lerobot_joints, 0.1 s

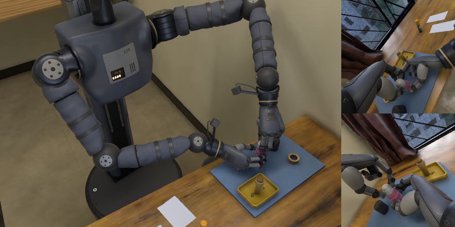R joints 37 -3 -65 75 -23 -31 137, 570 240 54, 23 93 -30, 97 -24 0, 26, tips 16 25 124, 24 65 126, 7 66 125, -10 43 56, -22 41 51. L joints 107 56 -123 101 90 -33 9, 570 244 101, -1 1 -100, -81 58 1, 19, tips 15 -29 124, 23 -63 125, 6 -63 126, -10 -42 56, -22 -42 51. Torso joints 616. Base. Camera 976 -410 914, -60 42 -67, 61 79 -5
{"right_j1.pos": 36.6, "right_j2.pos": -2.7, "right_j3.pos": -65.5, "right_j4.pos": 74.7, "right_j5.pos": -22.8, "right_j6.pos": -30.5, "right_j7.pos": 136.6, "right_grip.pos": 27, "right_thumb_x.pos": 15.7, "right_thumb_y.pos": 24.9, "right_thumb_z.pos": 124.0, "right_index_x.pos": 24.4, "right_index_y.pos": 65.4, "right_index_z.pos": 125.7, "right_middle_x.pos": 6.7, "right_middle_y.pos": 66.1, "right_middle_z.pos": 125.3, "right_ring_x.pos": -10.3, "right_ring_y.pos": 42.9, "right_ring_z.pos": 55.6, "right_little_x.pos": -22.0, "right_little_y.pos": 41.5, "right_little_z.pos": 50.9, "left_j1.pos": 106.8, "left_j2.pos": 56.4, "left_j3.pos": -123.2, "left_j4.pos": 100.9, "left_j5.pos": 90.2, "left_j6.pos": -33.5, "left_j7.pos": 9.0, "left_grip.pos": 20, "left_thumb_x.pos": 14.8, "left_thumb_y.pos": -28.8, "left_thumb_z.pos": 123.9, "left_index_x.pos": 23.3, "left_index_y.pos": -62.7, "left_index_z.pos": 125.2, "left_middle_x.pos": 5.9, "left_middle_y.pos": -62.5, "left_middle_z.pos": 125.6, "left_ring_x.pos": -10.4, "left_ring_y.pos": -41.9, "left_ring_z.pos": 56.2, "left_little_x.pos": -21.9, "left_little_y.pos": -41.9, "left_little_z.pos": 51.2, "t1.pos": 615.7, "forward.pos": 0.0, "left.pos": 0.0, "turn_left.pos": 0.0}

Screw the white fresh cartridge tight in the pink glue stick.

{"right_j1.pos": 36.5, "right_j2.pos": -2.8, "right_j3.pos": -65.5, "right_j4.pos": 74.2, "right_j5.pos": -23.0, "right_j6.pos": -30.3, "right_j7.pos": 136.7, "right_grip.pos": 12, "right_thumb_x.pos": 18.4, "right_thumb_y.pos": 60.9, "right_thumb_z.pos": 109.1, "right_index_x.pos": 21.2, "right_index_y.pos": 46.5, "right_index_z.pos": 119.2, "right_middle_x.pos": 5.5, "right_middle_y.pos": 49.1, "right_middle_z.pos": 118.3, "right_ring_x.pos": -10.6, "right_ring_y.pos": 42.3, "right_ring_z.pos": 56.1, "right_little_x.pos": -21.3, "right_little_y.pos": 40.7, "right_little_z.pos": 51.8, "left_j1.pos": 99.3, "left_j2.pos": 57.0, "left_j3.pos": -113.4, "left_j4.pos": 94.3, "left_j5.pos": 108.3, "left_j6.pos": -39.6, "left_j7.pos": -23.5, "left_grip.pos": 4, "left_thumb_x.pos": 15.8, "left_thumb_y.pos": -45.8, "left_thumb_z.pos": 118.9, "left_index_x.pos": 22.3, "left_index_y.pos": -53.7, "left_index_z.pos": 122.2, "left_middle_x.pos": 5.9, "left_middle_y.pos": -53.5, "left_middle_z.pos": 121.6, "left_ring_x.pos": -10.4, "left_ring_y.pos": -42.9, "left_ring_z.pos": 55.2, "left_little_x.pos": -21.2, "left_little_y.pos": -41.1, "left_little_z.pos": 52.0, "t1.pos": 615.6, "forward.pos": 0.0, "left.pos": 0.0, "turn_left.pos": 0.0}
